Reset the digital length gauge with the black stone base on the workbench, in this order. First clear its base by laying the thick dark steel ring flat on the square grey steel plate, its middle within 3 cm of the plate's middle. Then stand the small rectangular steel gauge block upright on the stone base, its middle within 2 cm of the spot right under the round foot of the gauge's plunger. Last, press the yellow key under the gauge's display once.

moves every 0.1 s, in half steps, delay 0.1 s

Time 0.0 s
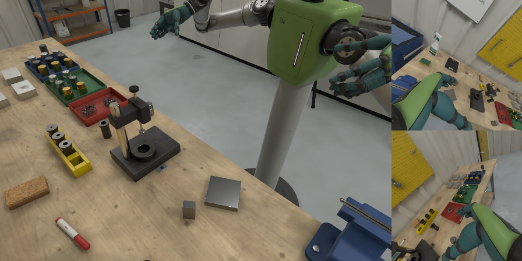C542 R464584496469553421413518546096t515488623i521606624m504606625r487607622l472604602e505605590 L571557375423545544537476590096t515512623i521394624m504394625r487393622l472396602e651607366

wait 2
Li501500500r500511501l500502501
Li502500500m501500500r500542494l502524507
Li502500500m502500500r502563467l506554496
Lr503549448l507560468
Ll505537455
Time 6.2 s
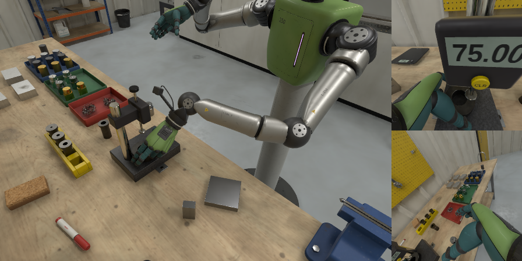C542 R464584496469553421413518546096t515488623i521606624m504606625r487607622l472604602e505605590 L452645397448583522539501592096t515509624i523400625m506397625r490460566l478461560e569620390

Lt500494500i501505500m500505500
Lt500494500i501505500m500505500
Lt500495500i500506500m500505500
Lt500495500i500501500m500505500
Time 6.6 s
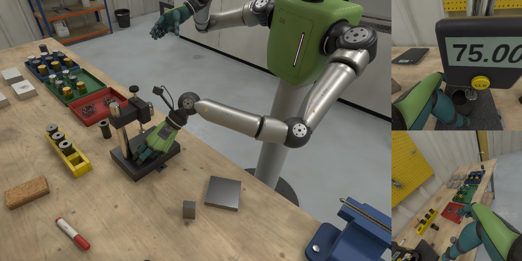C542 R464584496469553421413518546096t515488623i521606624m504606625r487607622l472604602e505605590 L452645397448583521539501592082t515502624i524406625m506403625r490460566l478461560e569620390

Lt500494500m500505500
Lt500499500m500505500
Lt500494501i500505501m500503500
Lt501480501i499512501m500509500r500500498l501500498
Lt502466498i499517501m500515499r500500497
L503494499t502462496i498519500m500518498r500500497l501500497
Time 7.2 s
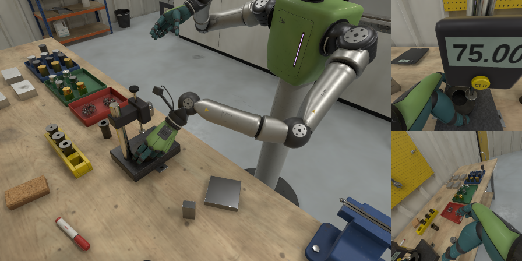C542 R464584496469553421413518546096t515488623i521606624m504606625r487607622l472604602e505605590 L452645397448583521539501592076t515499625i524408626m506408625r490460565l479461559e569620390

L510484496m500517498r500500497
L524472488i498520500r500500497l501500497e519490475
L542460481499498502500r500500497
L563460472499496502500t505464496r500500497l500500498
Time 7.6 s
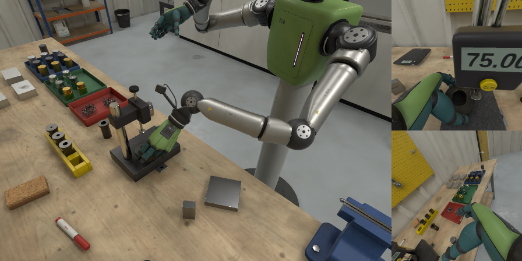C542 R464584496469553421413518546096t515488623i521606624m504606625r487607622l472604602e505605590 L456642395449583521539501592075t513498625i523408626m505408625r490460561l479461556e571619387

L582470464500492500500r500500497l500500498
L589480456500488500500
L592488453500486500500r500499498l500499498e576502455
L596490450500486500500e582496458
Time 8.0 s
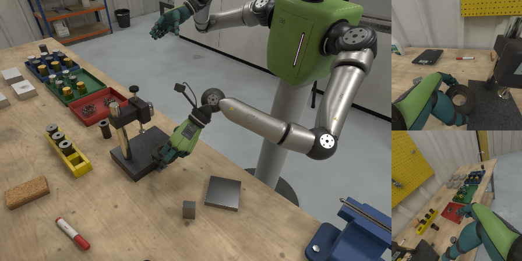C542 R464584496469553421413518546096t515488623i521606624m504606625r487607622l472604602e505605590 L473637387447583517532501595075t514498625i523408626m505408625r491460558l479461553e584620378

L596490450500486500500e583494460
L596490450500484500500r499499499l500499499e585492466
L593492451500486500500e584486469
L594492450500486500500e587480471
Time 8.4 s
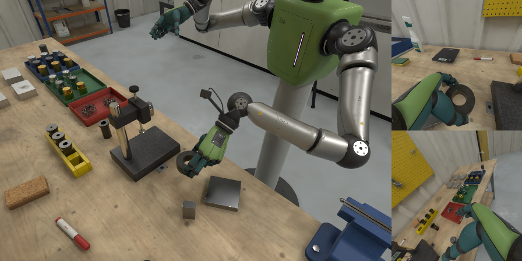C542 R464584496469553421413518546096t515488623i521606624m504606625r487607622l472604602e505605590 L493637376445583511521501598075t514498625i523408626m505408625r490459557l478459552e602620370

L596494450500484500500t505464496r500499499l500499499e590474474
L586504457498486499500e581476481
L571520464498486499500e571482490
L549532475500488500500e549492496
